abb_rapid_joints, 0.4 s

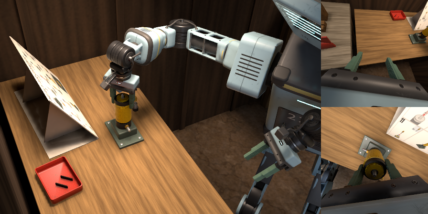R joints -40 64 76 108 -98 101 164, 249 -634 158, 0 0 -100, 14 -99 0, 59. L joints 136 5 -102 130 50 -62 -88, 343 -126 226, 45 -55 -70, -78 -63 -1, 68. Torso joints 413. Base. Camera 1080 -54 1078, -65 -34 -68, -49 87 4
T_ROB_R: MoveAbsJ [-39.5,63.8,76.5,107.8,-97.6,101.5,164.3], vmax, fine, tool0;
T_ROB_R: g_MoveTo 59.0;
T_ROB_L: MoveAbsJ [136.4,4.6,-102.0,130.5,49.9,-62.4,-88.1], vmax, fine, tool0;
T_ROB_L: g_MoveTo 68.1;
Set_torso [412.9];
Set_base [0.0,0.0,0.0];

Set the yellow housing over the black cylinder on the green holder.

T_ROB_R: MoveAbsJ [-39.6,63.6,76.2,108.0,-97.8,101.2,164.3], vmax, fine, tool0;
T_ROB_R: g_MoveTo 72.0;
Set_base [0.0,0.1,0.0];
